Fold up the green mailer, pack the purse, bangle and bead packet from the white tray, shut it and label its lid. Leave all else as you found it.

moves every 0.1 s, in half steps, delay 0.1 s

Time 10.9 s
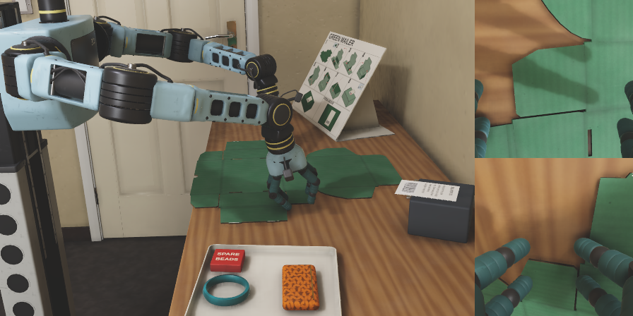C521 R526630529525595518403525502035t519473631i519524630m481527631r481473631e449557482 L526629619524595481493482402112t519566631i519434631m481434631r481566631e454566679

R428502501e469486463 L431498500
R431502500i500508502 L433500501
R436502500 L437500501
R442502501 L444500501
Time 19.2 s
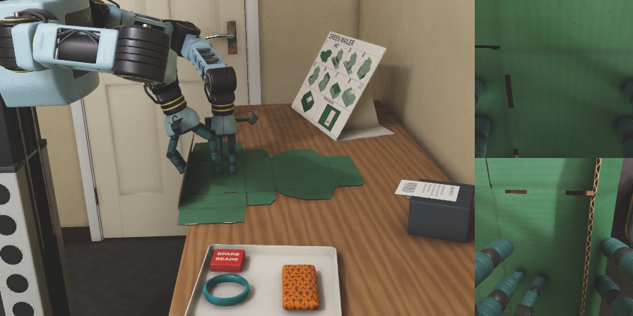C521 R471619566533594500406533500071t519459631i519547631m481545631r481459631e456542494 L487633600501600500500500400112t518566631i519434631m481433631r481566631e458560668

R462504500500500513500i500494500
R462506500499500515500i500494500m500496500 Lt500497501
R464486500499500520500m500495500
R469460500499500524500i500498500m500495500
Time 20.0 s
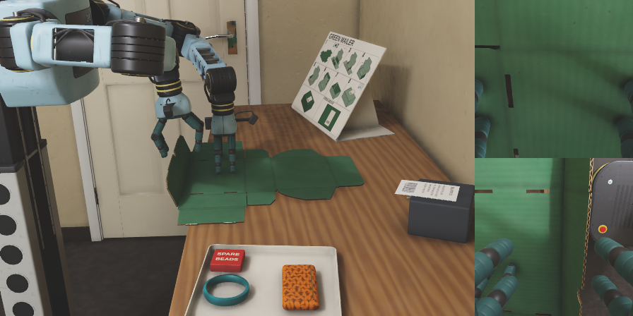C521 R463609566509600500400509500066t519459631i519541631m481542631r481459631e455540492 L487633600501600500500500400112t519566631i519434631m481434631r481566631e458560668

R573510515501500516500e512506526 L526428542488496497500t500499501m500504501
R564534520e514520536 L544428566478492494500t500501499i500498499m500497499r500502499
R539564521500500500500 L558446591469490491500t500502499i500496499m500495499r500504498
R517584519 L570460603462488491500
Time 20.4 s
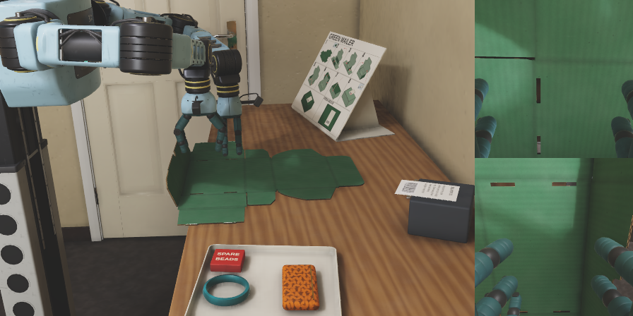C521 R475611569499600500400499500066t519459631i519541631m481542631r481459631e457540496 L493622608503600492502492400111t518564632i519437632m481438632r481562633e455555676

R504592515 L578472609459486489500i500498499m500497499r500503499
R499588511 L582474606454486489500
R497572505 L580476592449484486500
R497554501 L577476575445482484500
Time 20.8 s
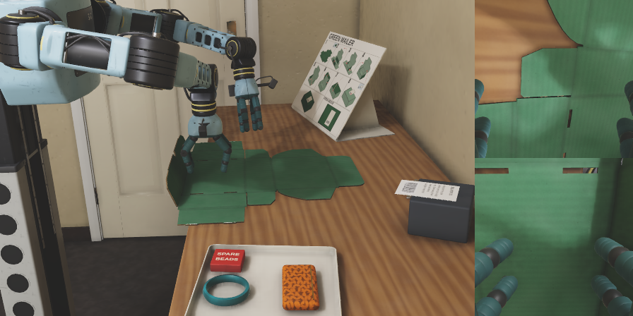C521 R476625572499600500400499500066t519459631i519541631m481542631r481459631e458547501 L505617624508595470508469405112t518566631i519434631m481434631r481566631e444552690

R494530499500500491500 L571478555444480482500
R492512498502500483500 L566482539442480483500
R492502498502500479500 L558486522442480483500
R495500497501500476500 L556488509442480483500
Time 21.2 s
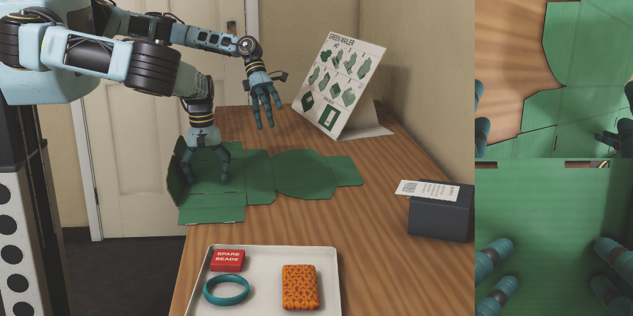C521 R476632572504600500400504500066t519459631i519541631m481541631r481459631e458550502 L519613634521578441514438423112t518566631i519434631m481434631r481566631e437555694

R495502497501500476500 L554490499442480483500
R495502497500500478500 L552490494442480483500
R495502497501500485500 L551494491442482483500
L547500490443482484500
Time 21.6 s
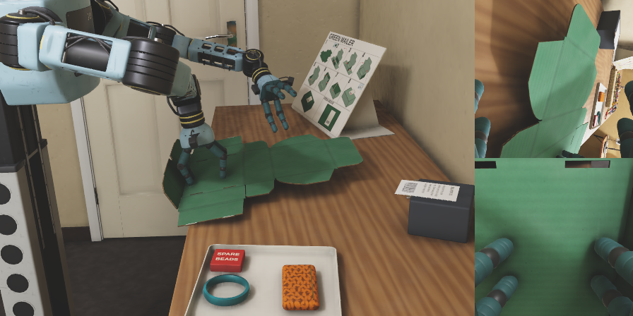C521 R475631572518598500402518500066t519459631i519541631m481541631r481459631e458549501 L531610635537546419514411456112t518566631i519434631m481434631r481566631e437564691

L537520492455486487500
Ri500500501 L524536492470488492500e519550451
Re503496504 L511534492485494495500e513532469
Rm500500501 Le507516486
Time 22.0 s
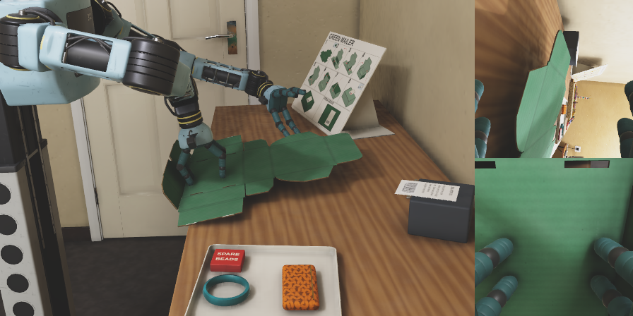C521 R475631572520598500402520500066t519459631i519541631m481541631r481459631e458550501 L537613634546522414510402481112t518566631i519434631m481434631r481566631e439574682

hold
L497500496500500500500
Ri500501501
L497498492
R501506498 L498498468
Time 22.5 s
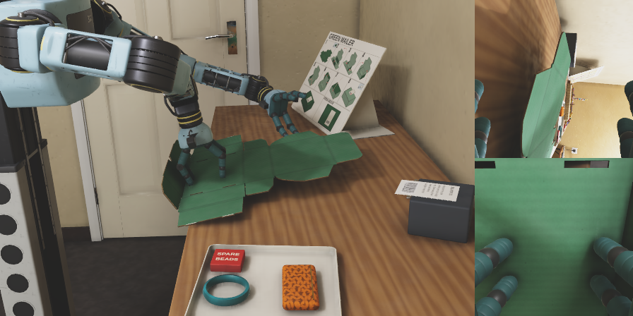C521 R475631572520598500402520500066t519459631i519541631m481541631r481459631e459549501 L538614634547520414510402482112t518566631i519434631m481434631r481566631e440576681

L499498437
Ri500501500 L499498415
L500498409
L500500409
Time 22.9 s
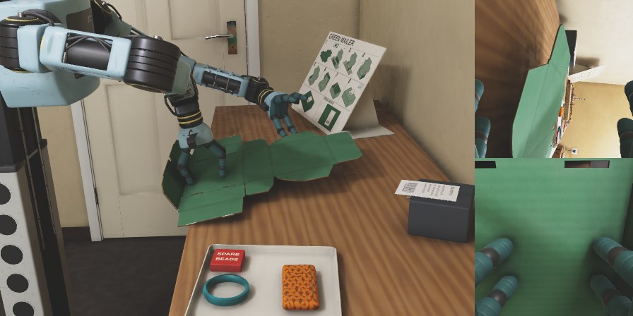C521 R475631572520598500402520500066t519459631i519541631m481541632r481459631e459549502 L538614625547520414510402482112t518566631i519434631m481434631r481566631e440577679

L499498415
R501508498501500507500m500500499 L498496441
R504510497501500516500 L497492470
R505514498499500524500 L495486491496502498500
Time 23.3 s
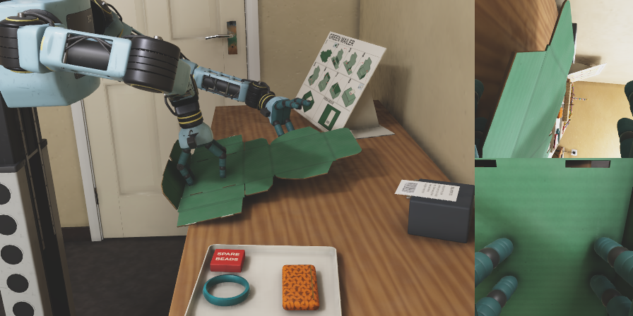C521 R475631572519598500402519500066t519459631i519541631m481541631r481459631e459549501 L538614611547520414510402482112t518566631i519434631m481433631r481566631e441579676

R505516498500500527500 L494480499493504496500
R504518497499500524500 L492472503489504495500m500502501
R501520498501500521500r500501500 L488466505487506494500
R501518498i500502500 L480450508482510491500
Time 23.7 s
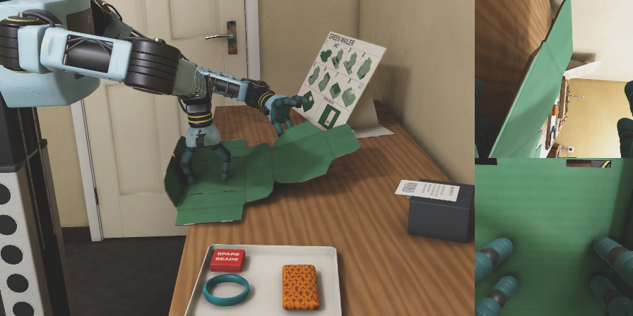C521 R476632572504600500400504500066t519459631i519541631m481541631r481458631e459550502 L537612610546516413507401485112t518566631i519434631m481432630r481566631e441579676

L471436508477514489500m500504502
L461426508472514489500
L456426508472514489500m500507503
Ri500501501m500500501 L448430506474516490500m500508504
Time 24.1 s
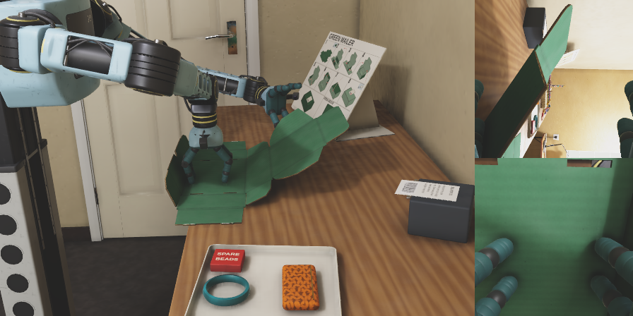C521 R477632572500600500400500500066t519459631i519541631m481541631r481459631e459550503 L532601612540503408501400498112t518566631i519434631m481429629r481566631e438580679

Rt499500501r500500501 L443434503476516490500m500509504
L435440502478516494500m500510504
L428448501484516497500
L425454499490518497500m500508503e464484538
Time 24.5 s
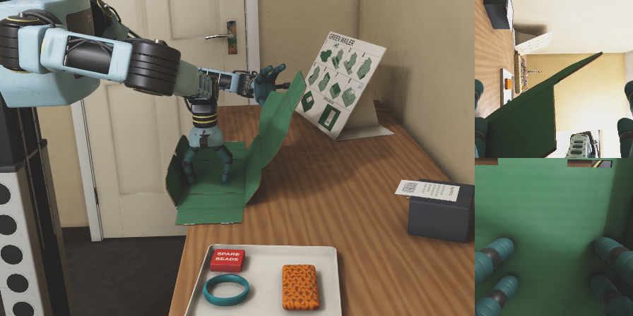C521 R477632572500600500400500501066t519459631i519541631m481541631r481459631e459550503 L522589613532487406496401512112t518566631i519434631m481433631r481566631e432581683

Rt499499501 L421462497494518499500m500506502
L419470498497518501500
L428478498497514501500m500503500
L480496499500504500500m500501500
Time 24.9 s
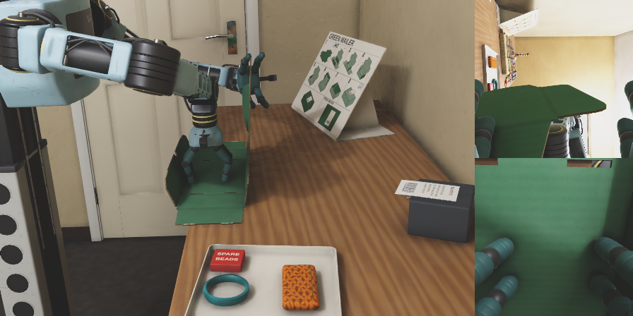C521 R477632572500600500400500501066t519459631i519541631m481541631r481459631e459550503 L509582613522483404496401517112t518566631i519434631m481438633r481566631e425577691

R496516498500498504500i500501500 L541512498500494500500m500499499
Ri500501500 L583530498502486501500m500498499
L596542495505482503500m500497499
L592556494511480505500m500496499
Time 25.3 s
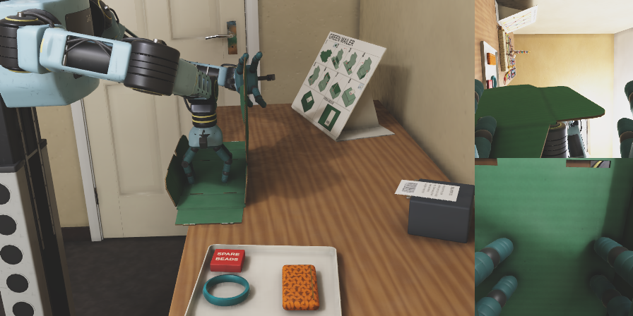C521 R476632572500600500400500501066t519459632i519541631m481541631r481459631e459550503 L511583614523483404496401517112t518566631i519434631m481439633r481566631e427578689

L586564493517480506500m500496499
Rt499499500 L578574491524478510500m500497499
L570580489530478512500m500498499
L560588487535478515500m500498499
